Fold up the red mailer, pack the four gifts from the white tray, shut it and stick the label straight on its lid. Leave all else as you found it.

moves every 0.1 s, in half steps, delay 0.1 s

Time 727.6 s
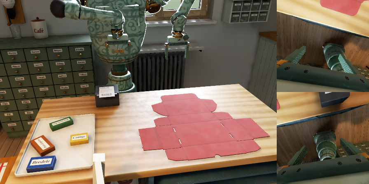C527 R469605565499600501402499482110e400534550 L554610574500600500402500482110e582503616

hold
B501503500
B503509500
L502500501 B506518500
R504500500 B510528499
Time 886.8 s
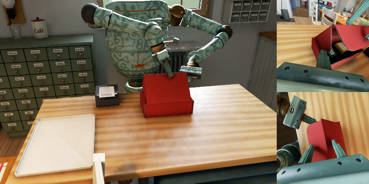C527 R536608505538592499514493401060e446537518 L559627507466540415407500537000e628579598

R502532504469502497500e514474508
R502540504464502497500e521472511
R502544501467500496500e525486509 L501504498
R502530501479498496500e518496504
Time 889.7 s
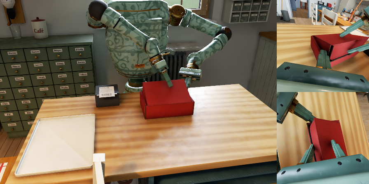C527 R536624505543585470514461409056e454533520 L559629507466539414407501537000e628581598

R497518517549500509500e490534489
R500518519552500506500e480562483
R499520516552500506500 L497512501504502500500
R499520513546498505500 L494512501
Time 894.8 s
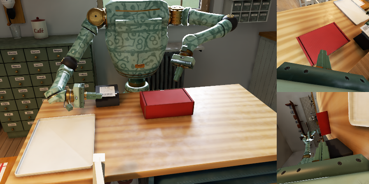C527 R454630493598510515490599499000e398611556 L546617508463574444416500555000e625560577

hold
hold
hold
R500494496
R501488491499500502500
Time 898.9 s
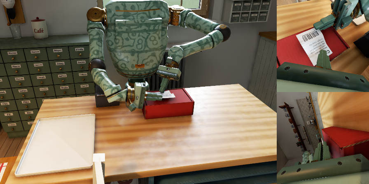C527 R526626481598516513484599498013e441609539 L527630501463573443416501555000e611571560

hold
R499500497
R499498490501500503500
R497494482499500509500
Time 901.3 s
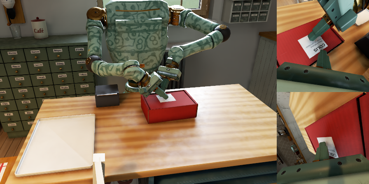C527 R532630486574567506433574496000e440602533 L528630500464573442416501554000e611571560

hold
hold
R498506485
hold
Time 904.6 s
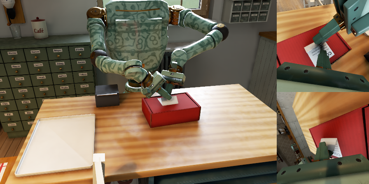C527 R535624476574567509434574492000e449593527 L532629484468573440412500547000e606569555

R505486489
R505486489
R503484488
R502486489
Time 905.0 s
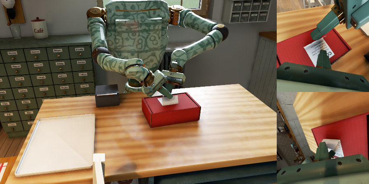C527 R535621474574567511434574490000e452588526 L532629484468573440412500547000e606569555

R501492494
hold
hold
hold
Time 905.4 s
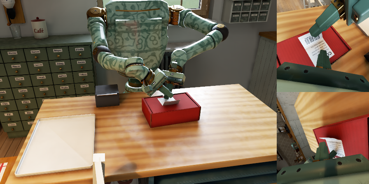C527 R536620473574567511434574490000e452587525 L532629484468573440412500547000e606569555

hold
hold
R499500497
hold
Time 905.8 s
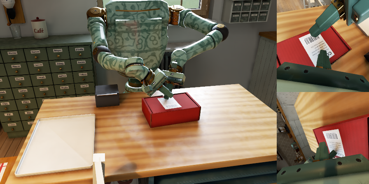C527 R536620473573567511434574490000e452587525 L532629484468573440412500547000e606569555

R501500498
hold
hold
R500510507501504503500 L501496506
R499522516500510504500 L505476510
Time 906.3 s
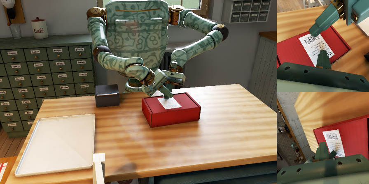C527 R536620473573567511434574491000e452587525 L532629484468573440412500547000e606569555

R496524521498512503500 L516456527
R496524521498510503500 L529452544
R497520517501508503500 L533460546
R499516509 L527476536
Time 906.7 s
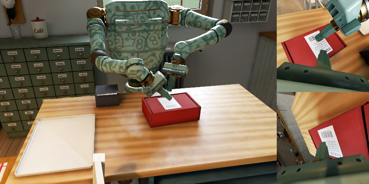C527 R535626477572569504431572495000e447594528 L536621491469574440412500547000e612564559

R498522503500502500500 L513488520
R498528503
R499518502
R500506500
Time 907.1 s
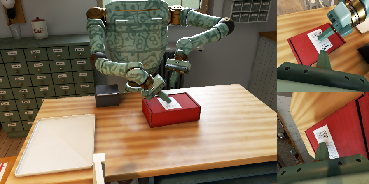C527 R535630478572569503431572497000e446597530 L539618494468574441412500547000e616562564

R501490498500504500500 L502500501
R501474491500508500500
R508476465500512500500
R513492445500516500500
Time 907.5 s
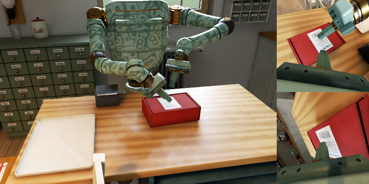C527 R535627476572569500431572500000e446596529 L539619494468574441412500547000e616562564

R512514461
R505528484
R499520497
hold
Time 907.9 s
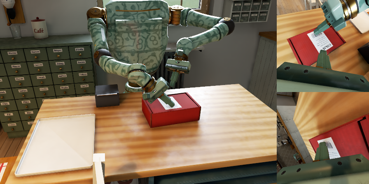C527 R537630469572569496431572504000e452592528 L539618494468574441412500547000e616562564

R499510502
hold
hold
R499494502
R495478504501500503510 L502498501500500500510
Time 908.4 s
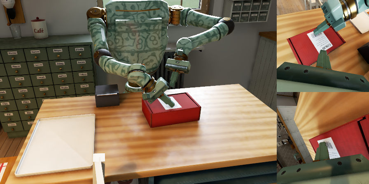C527 R537630469573569496431573504000e452592528 L539618494468574441412500547000e616562564

R481458516502500501509 L509494508500500500509
R463448534500500500518 L517486518500500500523
R443452554 L528480527
R427460568500500500526 L537476535500500500516
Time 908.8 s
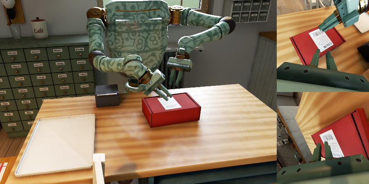C527 R532621474572569495431572504023e445594528 L542617497468574441412500547023e618561566

R421462576 L541474537
R419462577502498501515 L541474537501500498516
R421464576 L541474537
R423464572503498499507 L539474536500500500507
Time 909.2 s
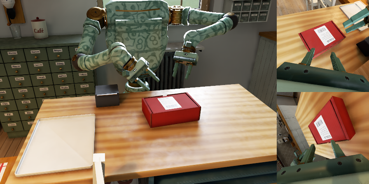C527 R514612489572570495431572504053e422599532 L551611505469574441412500547053e625558577

R438472558 L530480528
R458480542502498501500 L522488518
R477490521 L511494509
hold
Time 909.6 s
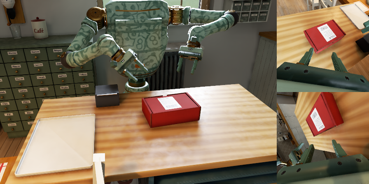C527 R502607500572570495431572504060e406597537 L557607511469574441412500547060e630556587

R499500502
L500498500
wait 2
R499498502
R501496503
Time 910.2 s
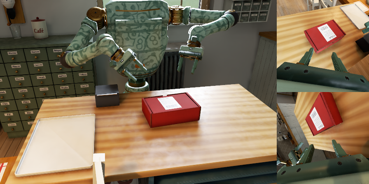C527 R502607501572570496430572504060e405597537 L557607511469574441412500547060e630555588

hold
hold
hold
hold
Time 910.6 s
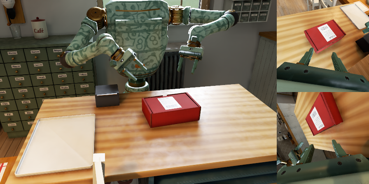C527 R502607501572570496430572504060e405597537 L557607511469574441412500547060e630555588

hold
hold
hold
hold
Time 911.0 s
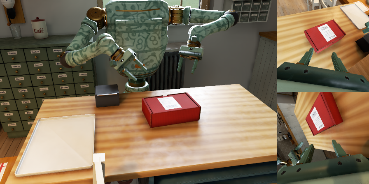C527 R502607501572570496430572504060e405597537 L557607511469574441412500547060e630555588

hold
hold
hold
hold
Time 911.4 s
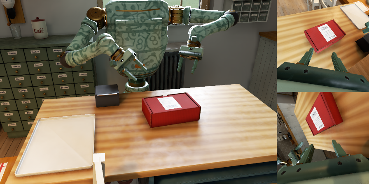C527 R502607501572570496430572504060e405597537 L557607511469574441412500547060e630555588

done
